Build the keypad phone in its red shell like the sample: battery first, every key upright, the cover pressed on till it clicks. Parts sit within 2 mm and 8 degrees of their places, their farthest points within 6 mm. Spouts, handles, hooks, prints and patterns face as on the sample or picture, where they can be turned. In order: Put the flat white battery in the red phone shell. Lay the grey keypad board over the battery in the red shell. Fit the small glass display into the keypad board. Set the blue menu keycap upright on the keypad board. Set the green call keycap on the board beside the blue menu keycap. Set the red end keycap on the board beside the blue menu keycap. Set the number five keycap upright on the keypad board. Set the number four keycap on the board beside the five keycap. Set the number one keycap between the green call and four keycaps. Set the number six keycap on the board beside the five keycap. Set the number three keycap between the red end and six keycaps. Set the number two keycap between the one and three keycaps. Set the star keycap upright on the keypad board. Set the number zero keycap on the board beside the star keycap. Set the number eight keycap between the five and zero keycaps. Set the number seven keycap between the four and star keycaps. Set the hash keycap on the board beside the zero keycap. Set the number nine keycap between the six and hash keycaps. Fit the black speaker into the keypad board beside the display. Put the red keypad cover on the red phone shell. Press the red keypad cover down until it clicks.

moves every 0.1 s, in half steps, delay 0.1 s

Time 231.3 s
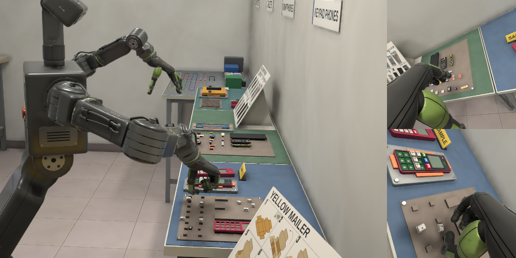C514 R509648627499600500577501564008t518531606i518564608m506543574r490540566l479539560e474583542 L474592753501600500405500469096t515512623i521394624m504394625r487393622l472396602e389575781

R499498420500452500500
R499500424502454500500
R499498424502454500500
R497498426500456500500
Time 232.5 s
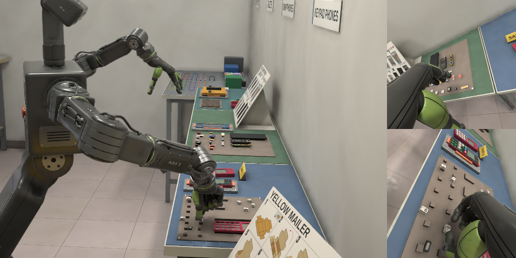C514 R509652596500600501526499597008t518531606i518564608m506543574r490540566l479539560e453578526 L475592753500600500405500469096t515512623i521394624m504394625r487393622l472396602e390575781

hold
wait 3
R498498502
R498498504
hold
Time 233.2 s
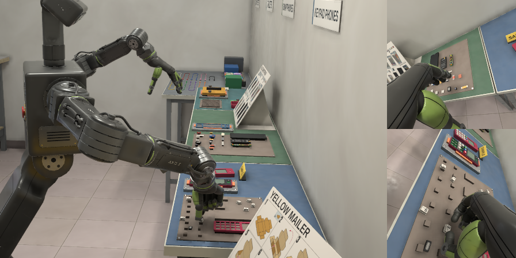C514 R509652596500600501526499597008t518531606i518564608m506543574r490540566l479539560e453578526 L474592753500600500405500469096t515512623i521394624m504394625r487393622l472396602e390575781

hold
hold
R498502500
R498506500
R498510498
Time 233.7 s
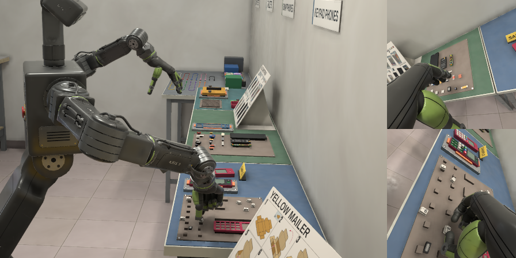C514 R509653597500600501525499597008t518531606i518564608m506543574r490540566l479539560e453578526 L474592753500600500405500469096t515512623i521394624m504394625r487393622l472396602e390575781

R498510498
hold
hold
Rt500505500i500495500
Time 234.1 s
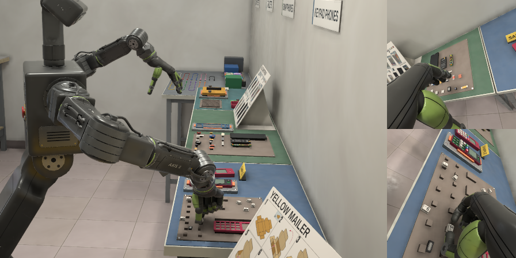C514 R509655596500600501526499597008t518531606i518564608m506543574r490540566l479539560e454578527 L474592753500600500405500469096t515512623i521394624m504394625r487393622l472396602e390575781

hold
Ri500495500
Ri501495500
Rt500497500i500499500
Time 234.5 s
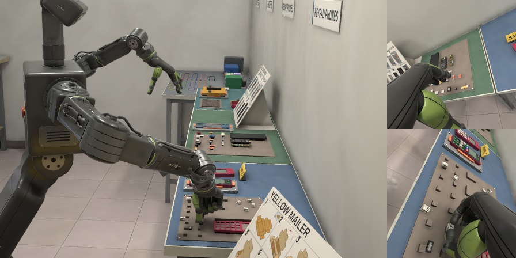C514 R509655597500600501526499597002t518535606i518559608m506543574r490540566l479539560e454578527 L474592753500600500405500469096t515512623i521394624m504394625r487393622l472396602e390575781

Rt500500499i500497498m500500499r500500499l500500499
Rt500502498i500497497m500500497r500500497l501500497
Rt501504498i501496498
Rm500500497r500500497
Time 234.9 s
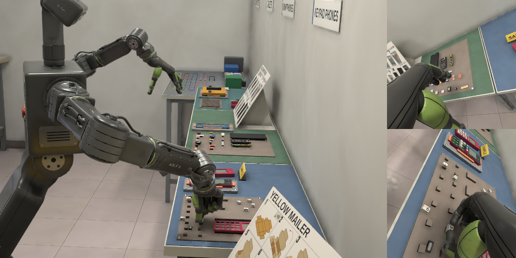C514 R509655597500600501526499597002t517533606i518558607m506543573r490540565l479539559e454578527 L474592753500600500405500469096t515512623i521394624m504394625r487393622l472396602e390575781

Rm500500497r500500497l500500497
Rm500500497
Rt500503499m500500497r500500497
R498492500m500500497r500501498l501501498
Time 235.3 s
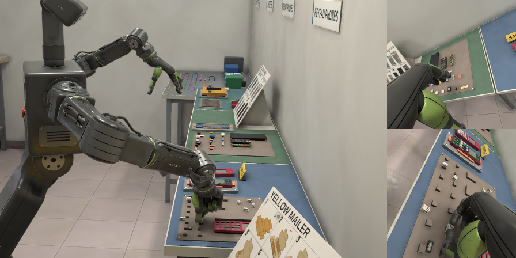C514 R509655597500600501526499597002t518534606i519558608m506544569r490540561l479539555e454578527 L474592753500600500405500469096t515512623i521394624m504394625r487393622l472396602e390575781

R498482500
R498466500m500500497r500501498
R498454504m500501498r500501499l500501499
R498462518
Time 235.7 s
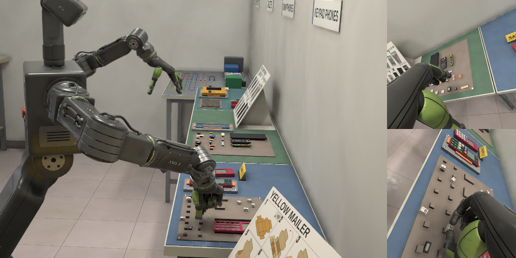C514 R509651597500600501525499597002t518533607i519558608m506544566r490541559l479540553e453578526 L474592753500600500405500469096t515512623i521394624m504394625r487393622l472396602e390575781

R501476536500498500500
R503488566500494502500r499501499
R503494594500494500500e569500539
R504498610500494500500e579496551
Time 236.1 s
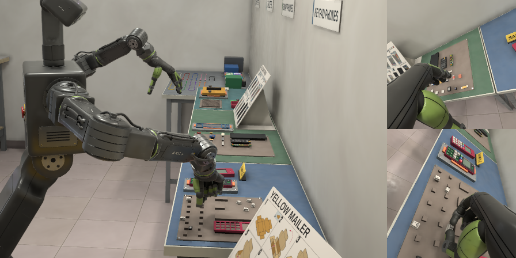C514 R510645604500600501524499597002t518533607i519558608m506545565r490542558l479541553e457578528 L474592753501600500405500469096t515512623i521394624m504394625r487393622l472396602e390575781

R506498614500494500500
R504498614500494500500
R504498614502492498500
R504498614502492498500
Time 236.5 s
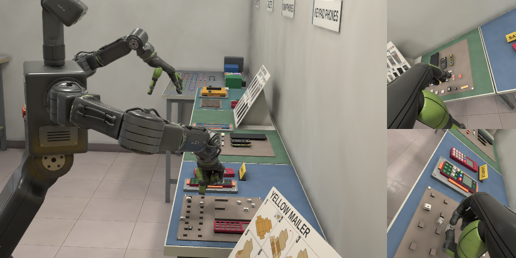C514 R511646629499600501519500598002t518533607i519558608m506545565r490542558l479541552e474578541 L475592753500600500405500469096t515512623i521394624m504394625r487393622l472396602e390575781

R504498612500494498500
R504496612500494500500e559500595
R503498608502494500500e551496597
R503500588502494498500
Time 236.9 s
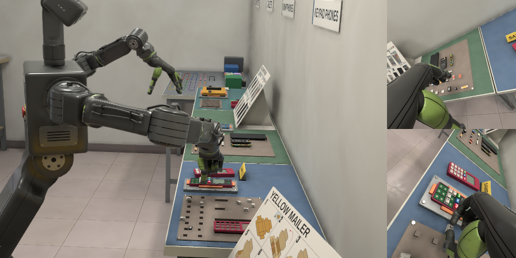C514 R512646653499600500513500599002t518533607i519558608m506545565r490542558l479541552e488579560 L474592753500600500405500469096t515512623i521394624m504394625r487393622l472396602e389575781

R501504562
R500514532
R500524510502498500500
R498518498
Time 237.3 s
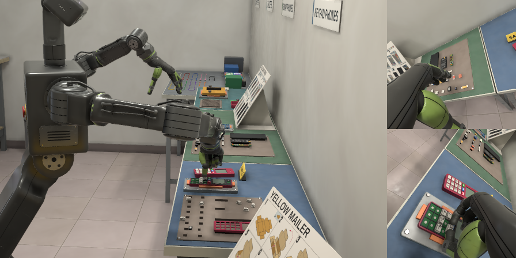C514 R513647668499600501511499599002t518533607i519558608m506545565r490542557l479541552e494579573 L474592754500600500405500469096t515512623i521394624m504394625r487393622l472396602e389575781

hold
hold
hold
hold
hold
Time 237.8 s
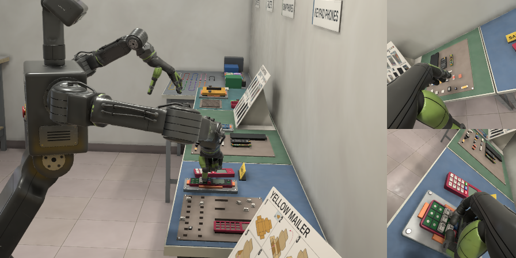C514 R513650668499600501510499600002t518533607i519558608m506545565r490542557l479541552e494581574 L474592754501600500405500469096t515512623i521394624m504394625r487393622l472396602e389575781

hold
R500498496
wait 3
R498502498
R498506498500498498500t499504498
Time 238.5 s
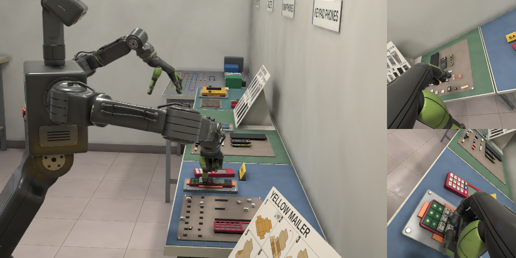C514 R513650668499600501510499600002t518533607i519558608m506545565r490542557l479541552e494581573 L474592754500600500405500469096t515512623i521394624m504394625r487393622l472396602e389575781

R498508498500496498500
R498508498500496500500
hold
R500500496500498500500t500503498i500497499
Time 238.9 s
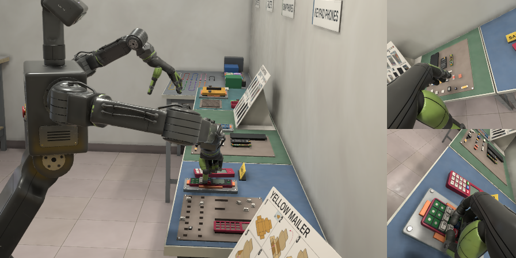C514 R513652668500600501508499600002t517534606i519558608m506545565r490542557l479541552e494582574 L474592754500600500405500469096t515512623i521394624m504394625r487393622l472396602e389575781

Rt500501500i500499500
Rt500499500i500501500
R498498498t500496501i500503500
Ri500504500
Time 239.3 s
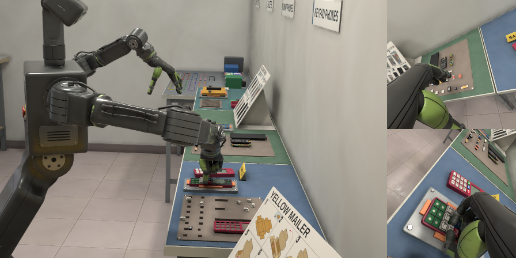C514 R513652668500600501507499600003t517534607i518558608m506545565r490542557l479541552e494583574 L474592754500600500405500469096t515512623i521394624m504394625r487393622l472396602e389575781

Rt500498500i499504500m500499504r500499502l500499502
Rt500500499m500500506r500499504l501498503
Rt500501499m500500506l500498506
Rm500500505
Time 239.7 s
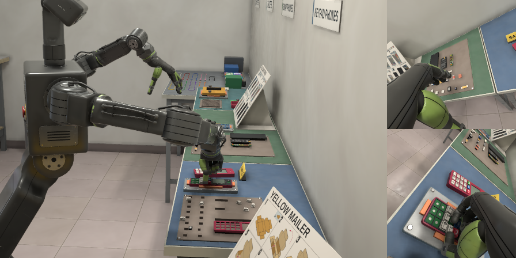C514 R513652668500600501507499600007t517530607i518562608m506544568r490541559l478540554e494583574 L474592754500600500405500469096t515512623i521394624m504394625r487393622l472396602e389575781

Rm500500502r500500502
Rm500500502r500500502l501500502
Rm500500502
Rr500500502
R498496498t500499500i500501499r500500502
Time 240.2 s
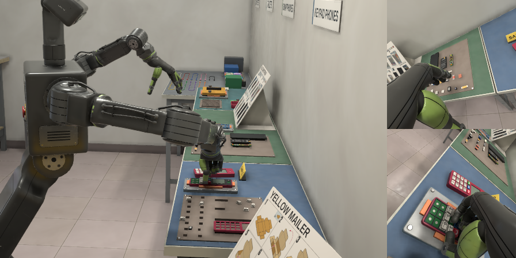C514 R513652668500600501507499600007t517531606i518563608m506544573r490541563l479539559e494583574 L474592754500600500405500469096t515512623i521394624m504394625r487393622l472396602e389575781

R498484498
R500472496r500500502
R508476488500496500500
R518486474500490500500
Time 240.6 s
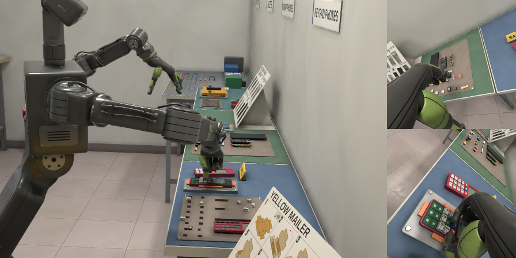C514 R513648668500600501507499600008t517530606i518564607m506544574r490541566l479539560e494581573 L474592754500600500405500469096t515512623i521394624m504394625r487393622l472396602e389575781

R535494450500480500500
R553498425500470500500
R565498413500464500500
R567498411500462500500e498514498
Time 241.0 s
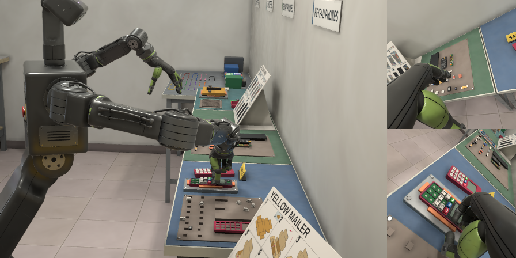C514 R523647656500600501490499599008t517530606i518564607m506544574r490541566l479539560e492584569 L474592754501600500405500469096t515512623i521394624m504394625r487393622l472396602e389575781

R565498413500462500500e502510510
R559500421500466500500e506508520
R541514441500476500500
R524528466498484500500
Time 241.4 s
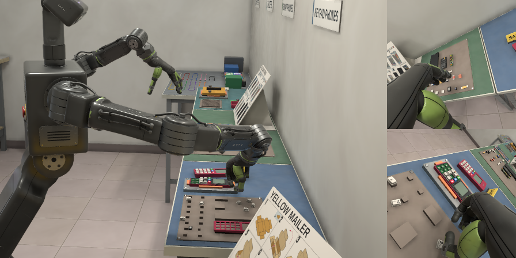C514 R536648638500600501465499594008t517530606i518564607m506544574r490541566l479539560e492587569 L474592753500600500405500469096t515512623i521394624m504394625r487393622l472396602e389575781

R510530484
R502524496
R498512498
R498502498500500498500
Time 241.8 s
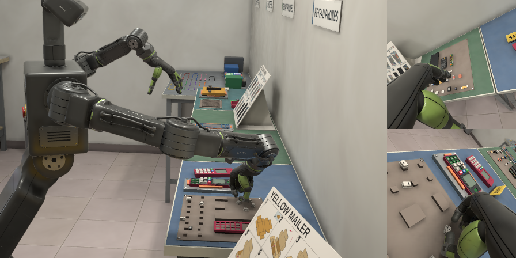C514 R539654635499600500461499592008t517530606i518564607m506544574r490541566l479539560e492590573 L474592754500600500405500469096t515512623i521394624m504394625r487393622l472396602e389575781

hold
hold
hold
R498502500
R498506500
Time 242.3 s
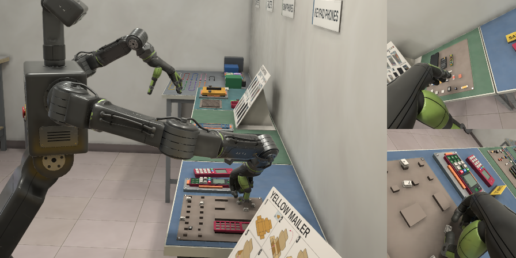C514 R539654635500600500461500592008t517530606i518564607m506544574r490541566l479539560e492590572 L474592754500600500405500469096t515512623i521394624m504394625r487393622l472396602e389575781

R498510500
R500508500
R498504500
hold
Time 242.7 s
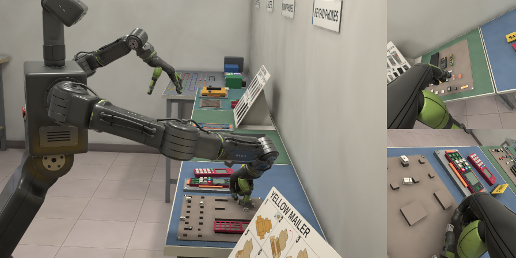C514 R539656635500600500461500592008t517530606i518564607m506544574r490541566l479539560e492591573 L474592754500600500405500469096t515512623i521394624m504394625r487393622l472396602e389575781

Rt500505500i500496500
hold
Ri500496500
Ri500495500
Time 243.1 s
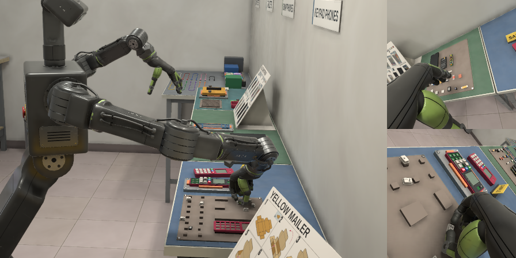C514 R539657635500600500461500592003t517534606i518561607m506544574r490541566l479539560e492591573 L474592753500600500405500469096t515512623i521394624m504394625r487393622l472396602e389575781

hold
Rt500497500i500499500
Rt501501498i501498498m500500499r500500498l500501499
Rt501502498m500500497r500500497l501500497
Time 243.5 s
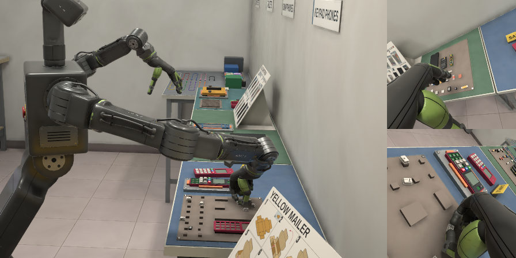C514 R539657635500600500461500592002t517533606i518558608m506544574r490541566l479539560e492591573 L474592754500600500405500469096t515512623i521394624m504394625r487393622l472396602e389575781

Rt501504498i501496498
Rm500500497r500500497l501500497
Rt500503499i500496499m500500497r500500497l500500497
Rm500500497
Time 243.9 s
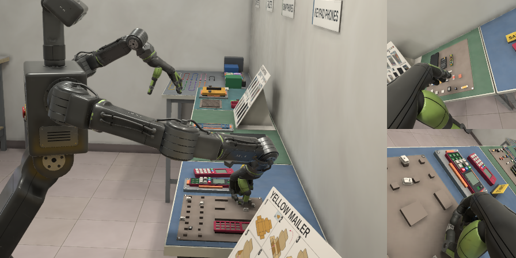C514 R539657635500600500461500592002t518534606i519558607m507544570r490541562l479539556e492591573 L474592754500600500405500469096t515512623i521394624m504394625r487393622l472396602e389575781

Rm500500497r500500497l500500498
Rm500500497l500501498
R498494498
R498484498m500500497r500501498
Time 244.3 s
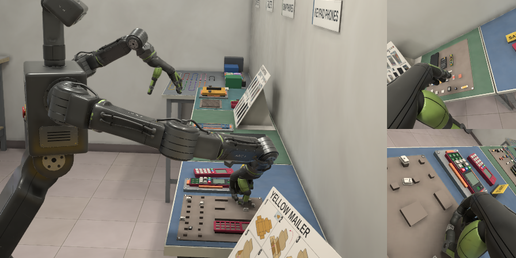C514 R539656635500600500461500592002t518534606i518558608m507544567r490540559l479540553e492591573 L474592754500600500405500469096t515512623i521394624m504394625r487393622l472396602e389575781

R500468498
R498454500m500501499r500501499l500501499
R494454506500502500500
R486462514500506500500e500480492
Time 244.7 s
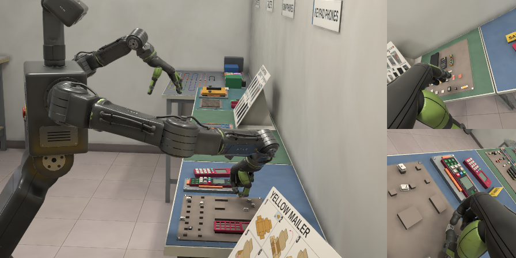C514 R539649636500600500461500592002t518534606i518558608m507544564r490541558l478541552e492589572 L474592753500600500405500469096t515512623i521394624m504394625r487393622l472396602e389575781

R471478540500516500500e498480488
R453490567500526500500
R439498583500534500500
R435496591502538500500
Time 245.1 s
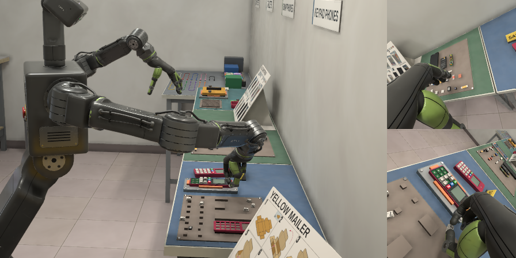C514 R531646646500600500474500597003t518534606i518558608m507545565r490542558l478541552e492585569 L474592753500600500405500469096t515512623i521394624m504394625r487393622l472396602e389575781

R431498595502538500500e508480518
R435498591502538500500e514472534
R445498575502532500500e515474538
R459504557500524500500
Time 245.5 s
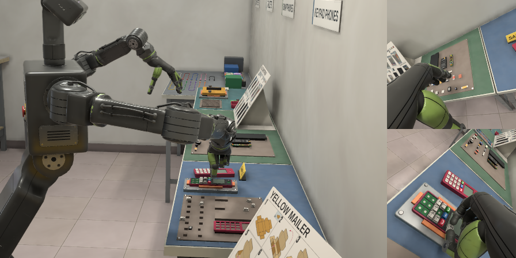C514 R517646666500600501501499600003t518534606i518558608m507545565r490542558l478541552e493581572 L474592754501600500405500469096t515512623i521394624m504394625r487393622l472396602e389575781

R476514530500514500500
R490524508
R496518498
hold
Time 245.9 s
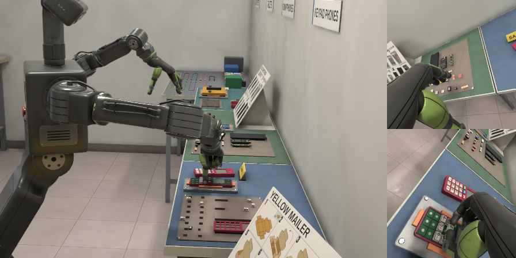C514 R513649672500600501509499600003t518534606i518558608m507545565r490542558l478541552e495580578 L474592754500600500405500469096t515512623i521394624m504394625r487393622l472396602e389575781

hold
hold
hold
R498502498500498500500
R500506498500496502500
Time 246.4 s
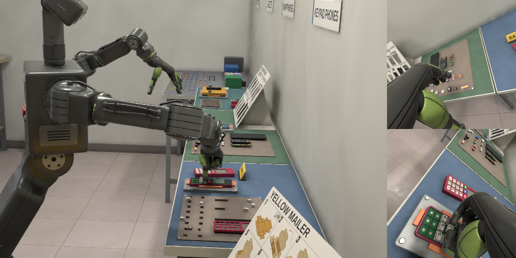C514 R513650672500600501509499600003t518534606i518558608m507545565r490542558l478541552e495580578 L474592754501600500405500469096t515512623i521394624m504394625r487393622l472396602e389575781

R498506498500494502500
R498504498500494502500
hold
Rt500502499i501497498
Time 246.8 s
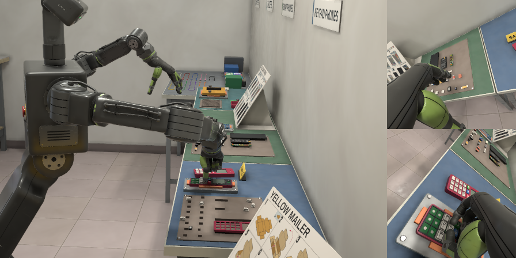C514 R513651672498600500505500600003t518534606i518558608m507545565r490542558l478541552e495582578 L474592754500600500405500469096t515512623i521394624m504394625r487393622l472396602e389575781

Rt500501500i500499500
Rt500499500i500501500
Rt500497500i499504500
hold
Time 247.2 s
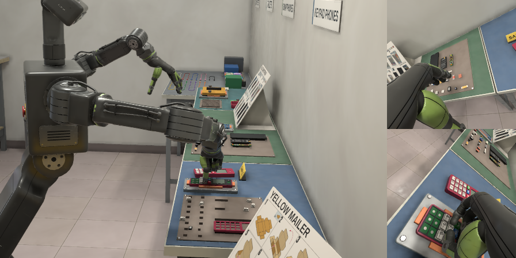C514 R513651672498600501505500600003t518533606i518558608m507545565r490542558l478541552e495582579 L474592754500600500405500469096t515512623i521394624m504394625r487393622l472396602e389575781

Rt500498500i500504500m500499504r500500502l500499502
Ri500502500m500499506r500498503l500499504
Rm500499507r500499506l500499503
Rm500500505
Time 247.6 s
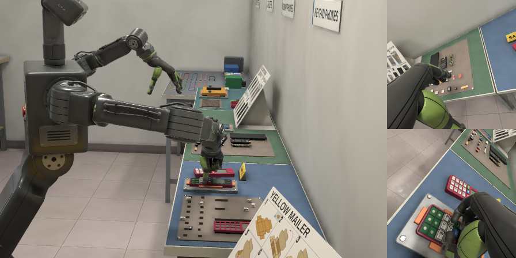C514 R513651672498600501505500600007t518531606i518563608m507544569r490540560l478540555e495582579 L474592754500600500405500469096t515512623i521394624m504394625r487393622l472396602e389575781

Rm500500504r500500504l501500502
hold
R498496498r500500502
R498484498l500500502
R498474496500502500500
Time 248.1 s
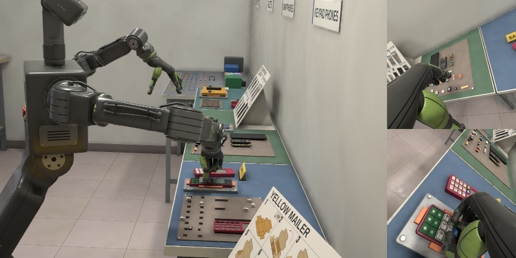C514 R513651672498600500505500600007t518531606i518563608m507544574r490540565l479540557e495582578 L474592754500600500405500469096t515512623i521394624m504394625r487393622l472396602e389575781

R496478486500512500500
R492490476500526500500e496472478
R485498462500542500500l500499501e489482462 Le504504502
R479498452500552500500e481516448
